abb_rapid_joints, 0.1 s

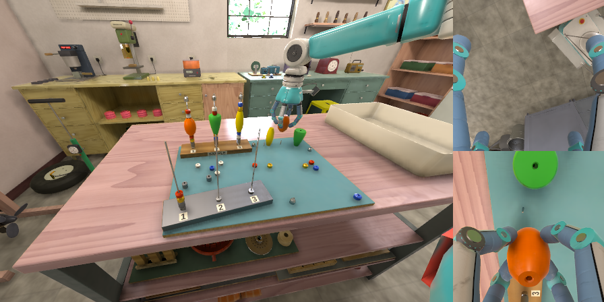R joints 50 70 -62 77 86 -75 -96, 480 -493 112, -1 0 -100, -38 93 0, 34, tips 0 -24 123, 24 0 123, 0 24 123, -24 0 123. L joints 88 60 -59 91 -79 107 -37, 476 258 403, 0 0 -100, 0 -100 0, 126, tips 0 73 123, 73 0 123, 0 -73 123, -73 0 123. Torso joints 587. Base. Head -32 34. Camera 152 -46 339, 70 -43 -57, -52 -85 0
T_ROB_R: MoveAbsJ [50.4,70.2,-61.8,76.5,85.6,-75.1,-96.2], vmax, fine, tool0;
T_ROB_R: g_MoveTo 34.3;
T_ROB_R: Set_thumb [0.0,-23.7,123.1];
T_ROB_R: Set_index [24.2,0.0,123.1];
T_ROB_R: Set_middle [0.0,24.1,123.3];
T_ROB_R: Set_ring [-24.5,0.0,123.0];
T_ROB_L: MoveAbsJ [88.5,60.0,-58.9,91.3,-78.6,106.8,-37.0], vmax, fine, tool0;
T_ROB_L: g_MoveTo 126.1;
T_ROB_L: Set_thumb [0.0,72.7,123.1];
T_ROB_L: Set_index [72.8,0.0,123.1];
T_ROB_L: Set_middle [0.0,-72.8,123.1];
T_ROB_L: Set_ring [-72.8,0.0,123.1];
Set_torso [587.3];
Set_base [0.0,0.0,0.0];
Set_head [-31.5,34.5];

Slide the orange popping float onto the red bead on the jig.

T_ROB_R: MoveAbsJ [52.8,72.7,-60.7,86.2,85.6,-79.1,-90.0], vmax, fine, tool0;
T_ROB_R: g_MoveTo 19.6;
T_ROB_R: Set_thumb [0.0,-20.7,122.5];
T_ROB_R: Set_index [19.6,0.0,121.6];
T_ROB_R: Set_middle [0.0,18.7,121.7];
T_ROB_R: Set_ring [-19.9,0.0,121.5];
T_ROB_L: MoveAbsJ [88.5,60.0,-58.9,91.2,-78.6,106.8,-37.1], vmax, fine, tool0;
Set_head [-31.5,34.4];
